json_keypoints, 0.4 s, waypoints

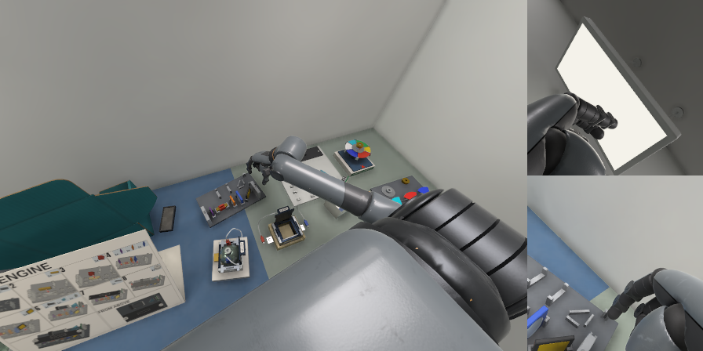R 508 -240 964, -3 17 -99, 98 18 0, 38, tips 17 9 124, 27 83 125, 6 44 75, -13 40 66. L 368 298 1714, 26 -60 76, -39 -78 -49, 96, tips 17 13 122, 29 -106 123, 6 -107 125, -18 -107 121. Base. Head -30 54. Camera 113 -37 1575, 51 -29 -81, -50 -87 0
{"right": {"points": [511.5, -259.5, 1082.4, 479.2, -244.7, 964.1, 536.5, -234.4, 964.1], "thumb": [17.1, 8.8, 123.6], "index": [26.9, 83.3, 124.7], "middle": [5.6, 43.7, 74.6], "ring": [-13.1, 40.0, 66.3]}, "left": {"points": [336.8, 369.9, 1623.0, 345.1, 252.5, 1685.5, 390.9, 343.0, 1741.8], "thumb": [16.9, 12.6, 122.0], "index": [29.1, -106.0, 123.5], "middle": [5.6, -106.9, 124.6], "ring": [-18.0, -107.0, 121.0]}, "base": [0.0, 0.0, 0.000], "head": [-0.524, 0.944]}

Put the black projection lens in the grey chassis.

{"right": {"points": [514.5, -396.6, 1071.8, 493.1, -395.6, 950.2, 550.6, -403.6, 954.0], "thumb": [17.0, 8.9, 123.6], "index": [27.5, 83.3, 124.7], "middle": [5.6, 43.7, 74.7], "ring": [-13.2, 40.0, 66.4]}, "left": {"points": [337.0, 370.2, 1622.9, 345.4, 252.8, 1685.4, 391.2, 343.3, 1741.7]}}
